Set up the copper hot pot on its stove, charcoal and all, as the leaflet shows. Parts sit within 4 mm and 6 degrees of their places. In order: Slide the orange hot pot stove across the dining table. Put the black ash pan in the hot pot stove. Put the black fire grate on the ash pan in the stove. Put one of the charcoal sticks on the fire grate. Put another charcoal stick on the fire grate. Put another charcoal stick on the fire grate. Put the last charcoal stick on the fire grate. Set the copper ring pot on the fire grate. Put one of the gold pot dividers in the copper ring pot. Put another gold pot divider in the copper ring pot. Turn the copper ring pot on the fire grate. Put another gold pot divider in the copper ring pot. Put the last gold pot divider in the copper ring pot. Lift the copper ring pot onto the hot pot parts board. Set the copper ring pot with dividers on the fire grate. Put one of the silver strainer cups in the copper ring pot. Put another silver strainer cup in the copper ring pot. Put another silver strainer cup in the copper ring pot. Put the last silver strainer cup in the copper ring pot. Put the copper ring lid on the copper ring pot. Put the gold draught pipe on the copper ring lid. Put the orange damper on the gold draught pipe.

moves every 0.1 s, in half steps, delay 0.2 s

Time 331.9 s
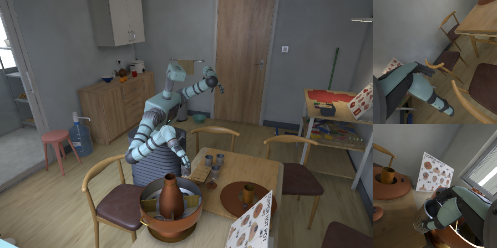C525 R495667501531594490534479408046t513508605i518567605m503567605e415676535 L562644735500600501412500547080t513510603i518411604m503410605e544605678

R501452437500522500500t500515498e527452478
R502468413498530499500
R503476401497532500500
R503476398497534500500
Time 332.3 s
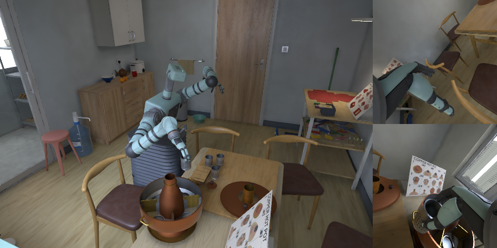C525 R496655484529595486517480403046t512509605i518567605m503567605e420664530 L562644735500600501412500547080t513510603i518411604m503410605e544605678

R503478398498536499500
R504480397496536499500e565460487
R502486396496536499500e580474491
R504494397496536499500
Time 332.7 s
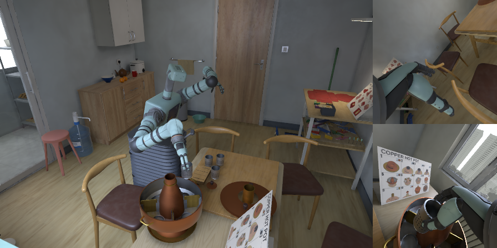C525 R496651463524595480494481402046t512509605i518567605m503567605e431653526 L562644735500600501412500547080t513510603i518411604m503410605e544605678

R504508410496532499500
R505526428497526500500
R504554452496516502500
R503578477494508501500
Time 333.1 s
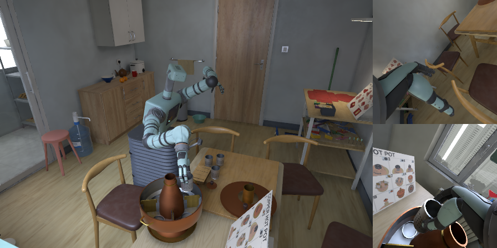C525 R497654443519595475470482406046t512509604i518567605m503567605e449648526 L563644734500600501412500547080t513510603i518411604m503410605e544605678

R502594491
R500596500497502500500
R498576503
R501550506
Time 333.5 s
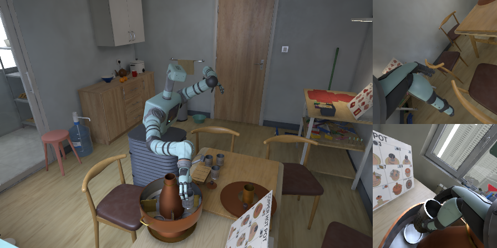C525 R497676439517595472467479408046t512509604i518567605m503567605e449656527 L562644734500600501412500547080t513510603i518411604m503410605e544605678

R501522506
R499502504
hold
hold
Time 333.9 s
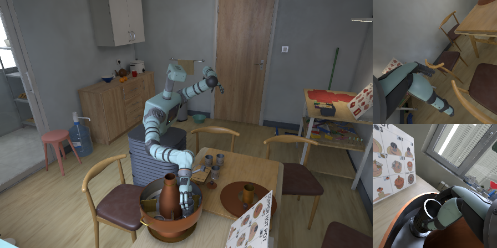C525 R497681439517594472467479408046t512509604i518567605m503567605e447660527 L562644735500600501412500547080t513510603i518411604m503410605e544605678

hold
hold
hold
R498494506
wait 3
R497504498503500500500
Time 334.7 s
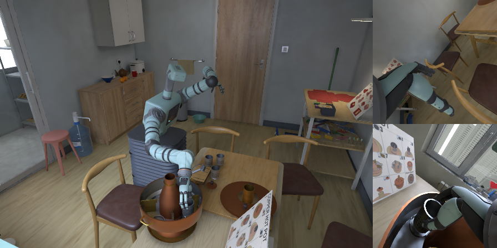C525 R497681439517594472467479408046t512509604i518567605m503567605e447660527 L562644735500600501412500547080t513510603i518411604m503410605e544605678

R496512495
R495516496503500500500
R496518499
R499516502
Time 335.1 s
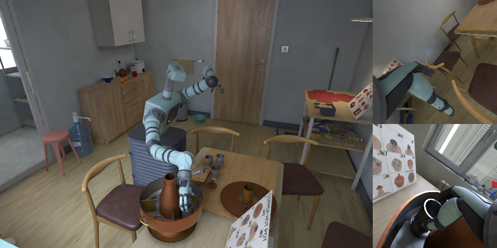C525 R497684437518595474467481408046t512509604i518567605m503567605e449660527 L562644735500600501412500547080t513510603i518411604m503410605e544605678

R499512504
R498504506
hold
R498498503
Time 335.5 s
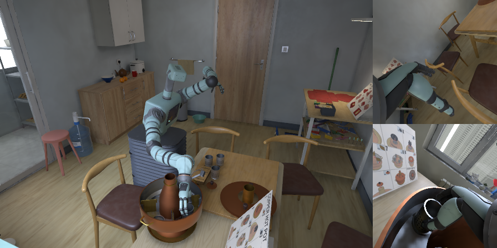C525 R497687438518595474467481408046t512509604i518567605m503567605e449662528 L562644735500600501412500547080t513510603i518411604m503410605e544605678

hold
Rt500511499i500493499m501496499
Rt500504500i500498500m500499500
Rt500499500i500501500m500501500
Rt500499500i500501500m500501500
Rt500498500i500502500m500502500
Rt500498500i500502500m500502500
Rt500495500i500506500m500506500
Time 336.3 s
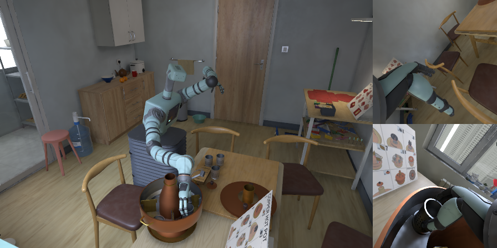C525 R497688438517595474467481408050t512507604i518569605m503569605e449662528 L562644735500600501412500547080t513510603i518411604m503410605e544605678

Rt500492500i500509500m500510500
Rt500494500i500508500
hold
hold
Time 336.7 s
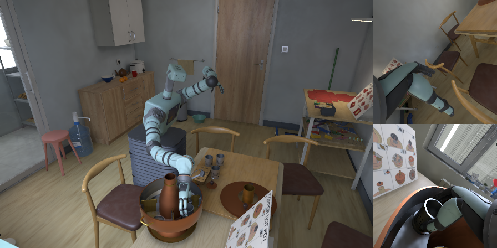C525 R497688438518595474467481408063t512501605i518576605m503577605e449662528 L562644735500600501412500547080t513510603i518411604m503410605e544605678

hold
R499492504
R499474504
R498452503
R499424504
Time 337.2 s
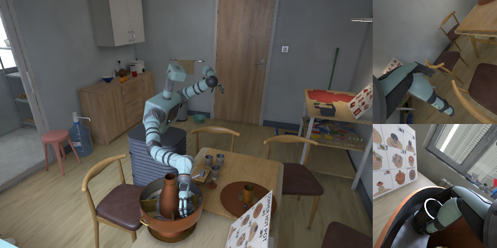C525 R497686438517595474467481408068t512499604i518579605m503579605e449661528 L562644735500600501412500547080t513510603i518411604m503410605e544605678

R499404504
R499400507e522448497
R502408514500498503500
R510438530502492504500
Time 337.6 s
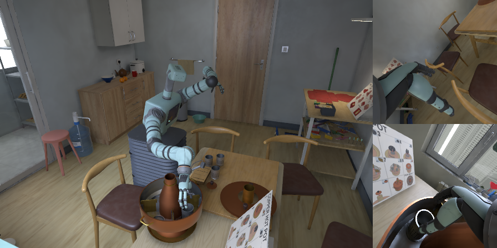C525 R497667438518595474467481408068t512499604i518579605m503579605e452652527 L562644735500600501412500547080t513510603i518411604m503410605e544605678

R517470546501486506500
R527500569503480510500
R535520588503476512500
R539526596502474514500
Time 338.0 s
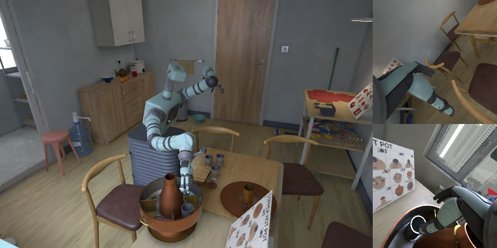C525 R501660447515596477477481405068t512499605i518579605m503580605e449653527 L562644735500600501412500547080t513510603i518411604m503410605e544605678

R541528600502474514500e483532502
R541528600502474514500e490526503
R540528599502474514500
R540528599502472514500
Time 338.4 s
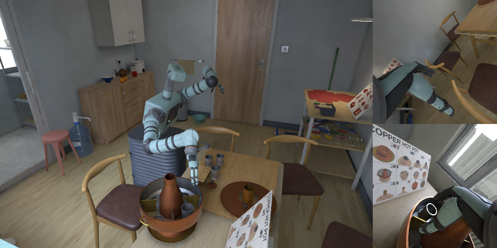C525 R510667468509597479498479402068t512499605i518579605m503580605e443660527 L562644735500600501412500547080t513510603i518411604m503410605e544605678

R540528599502472514500
R541528600502474514500
R541528600499474514500
R541528600497472513500
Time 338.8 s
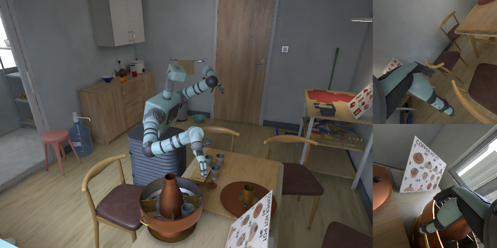C525 R517672487503598479517479404068t512499605i518579605m503580605e444665528 L562644735500600501412500547080t513510603i518411604m503410605e544605678

R541528600497472513500
R540528599497474513500
R540528599496474512500
R541528600496472512500
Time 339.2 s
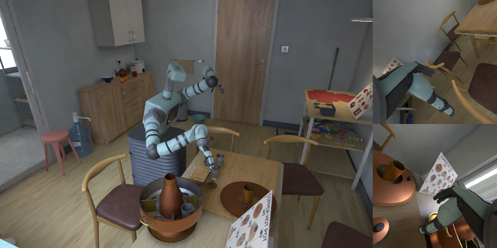C525 R528680511497597475541479411068t512499605i518579605m503580605e451670530 L562644735500600501412500547080t513510603i518411604m503410605e544605678

R540528599494474511500
R534532587494476511500
R526538571495480509500
R514538544498488503500
